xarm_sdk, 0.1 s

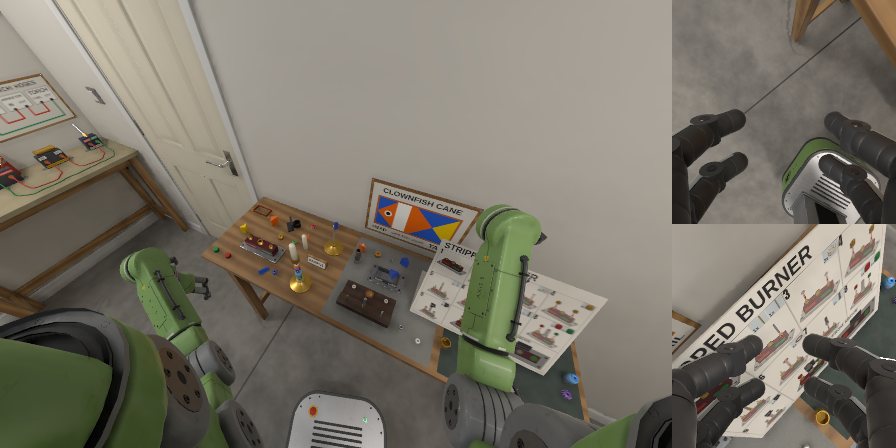R 464 -382 302, 20 -47 -86, -92 -40 1, 28, tips 18 -23 147, 18 22 146, -18 23 146, -18 -23 146. L 370 529 104, 12 8 -99, 51 -86 -1, 56, tips 18 36 147, 18 -36 147, -18 -36 147, -18 36 147. Base. Camera 110 12 832, 66 8 -75, 13 -99 0
right.set_servo_cartesian([464.5, -382.3, 302.2, 179.6, -30.5, -66.1])
right.set_gripper_position(189)
right.move_thumb(18.4, -22.5, 146.8)
right.move_index(18.4, 21.5, 146.2)
right.move_middle(-18.4, 23.1, 146.5)
right.move_ring(-18.4, -23.2, 146.2)
left.set_servo_cartesian([370.1, 529.0, 103.5, -179.7, -8.3, 30.4])
left.set_gripper_position(379)
left.move_thumb(18.4, 36.4, 146.6)
left.move_index(18.4, -35.9, 146.6)
left.move_middle(-18.4, -36.0, 146.6)
left.move_ring(-18.4, 36.0, 146.6)
base.move(0.0, 0.0, 0.0)

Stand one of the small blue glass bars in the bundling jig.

right.set_servo_cartesian([464.5, -383.3, 301.7, 179.6, -30.4, -66.1])
right.set_gripper_position(194)
right.move_thumb(18.4, -23.4, 146.7)
right.move_index(18.4, 21.7, 146.3)
right.move_ring(-18.4, -23.1, 146.2)
left.set_servo_cartesian([404.3, 499.5, 103.8, -179.9, -17.2, 31.8])
left.set_gripper_position(386)
left.move_index(18.4, -36.5, 146.7)
left.move_middle(-18.4, -36.7, 146.7)
left.move_ring(-18.4, 36.7, 146.7)
base.move(-0.1, 0.0, 0.0)
